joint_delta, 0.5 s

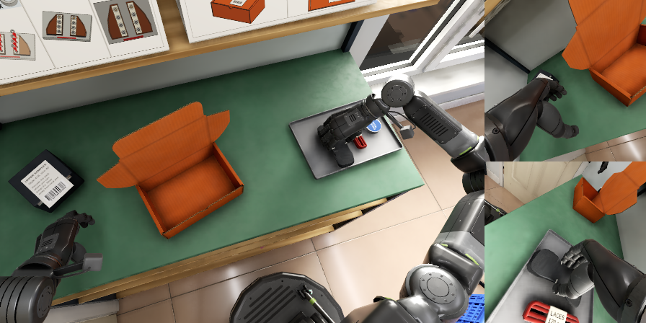R joints 75 83 -56 94 119 -81 -61, 433 -410 883, 0 -1 -100, 31 95 -1, 46, tips 15 8 125, 21 69 127, 4 69 127, -13 72 121, -27 59 109. L joints 115 59 -85 97 90 -70 26, 566 258 991, -4 -10 -99, -96 28 0, 73, tips 15 -3 124, 21 -91 126, 4 -91 125, -12 -91 122, -28 -93 108. Torso joints 177. Base. Camera 308 65 1652, 29 -26 -92, -61 -79 3

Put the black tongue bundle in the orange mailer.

R523492519495498464523481t501532495i500483495m500488496r500498500l500500500 L500500500500500500500499t500500500i500500499m500500500r499500500l500500500 B500500500
